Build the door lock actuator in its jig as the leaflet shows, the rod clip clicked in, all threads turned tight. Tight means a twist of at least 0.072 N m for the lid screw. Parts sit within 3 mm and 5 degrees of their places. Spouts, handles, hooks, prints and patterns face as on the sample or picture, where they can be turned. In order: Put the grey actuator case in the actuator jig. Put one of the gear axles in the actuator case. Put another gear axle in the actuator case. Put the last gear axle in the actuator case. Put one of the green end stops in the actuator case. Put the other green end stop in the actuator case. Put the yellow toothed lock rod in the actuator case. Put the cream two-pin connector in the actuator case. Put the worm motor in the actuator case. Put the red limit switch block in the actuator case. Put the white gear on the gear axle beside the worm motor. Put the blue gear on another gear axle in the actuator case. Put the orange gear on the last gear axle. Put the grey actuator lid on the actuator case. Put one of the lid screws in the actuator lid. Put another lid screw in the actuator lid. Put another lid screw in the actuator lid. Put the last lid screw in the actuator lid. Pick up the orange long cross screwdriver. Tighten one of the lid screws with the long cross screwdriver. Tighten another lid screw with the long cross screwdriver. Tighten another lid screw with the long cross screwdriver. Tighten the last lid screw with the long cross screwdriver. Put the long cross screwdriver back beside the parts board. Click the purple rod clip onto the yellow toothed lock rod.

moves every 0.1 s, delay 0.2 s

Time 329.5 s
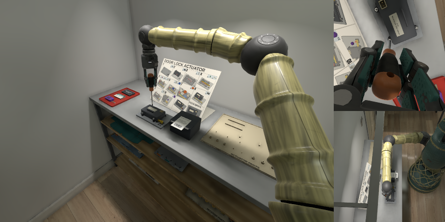C534 R478575434500600500402500481030e571523357

R498503496500548500500e497490495
R497503496500552500500e495490496
R496503497499553500500e493489495
R496503498499554501500e490488495
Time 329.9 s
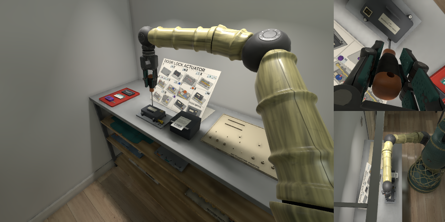C534 R477576433500600501407500536030e570520356

R496503500499555501500e489488494
R497503501499555501500e489488494
R497503501499555501500
R497503502499555501500e488488494
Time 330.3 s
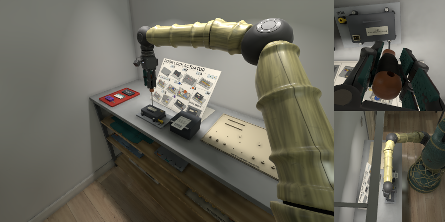C534 R476576433500600501461499592030e567514353

R498503502500555500500
R498503502500556500500e486488493
R499503503500557501500
R500503503499558501500
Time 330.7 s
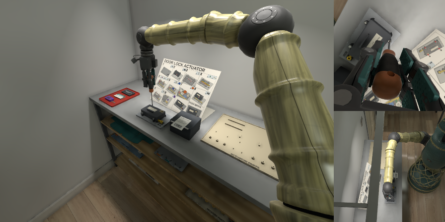C534 R475576434500600501540499592030e561508350

R501503502500558501500e487488492
R501503501500557500500
R502503502500558500500
R502503501500558500500e483487489
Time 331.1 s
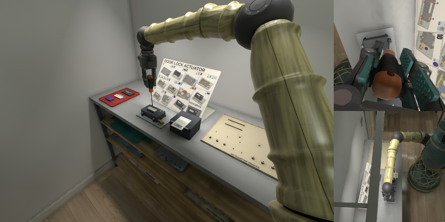C534 R476576436500600501595500530030e555502346

R502503500500558500500
R501503499500558500500
R501503498500557500500e479487487
R499503498500559500500
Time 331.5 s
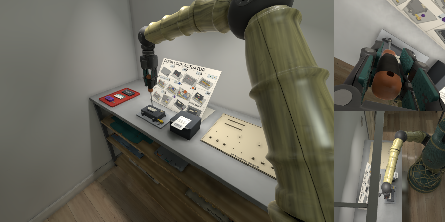C534 R477576436500600500586500448030e548496341

R499503498500558500500
R499503499500539500500e484494492
hold
hold
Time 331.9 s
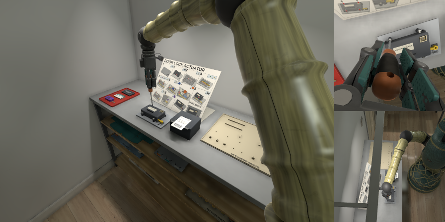C534 R477576435500600500529500404030e538491335

hold
R500501500500499500500
R499499500500496500500
R499495500500488500500
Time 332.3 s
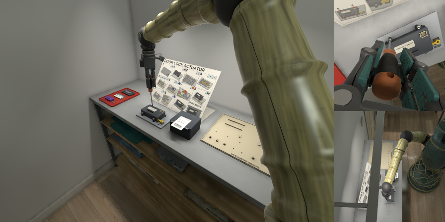C534 R477576435500600500516500401030e537490335

R499493499500478500500
R499494499500462500500
R499497499499449500500e523510513
R499499500499443500500
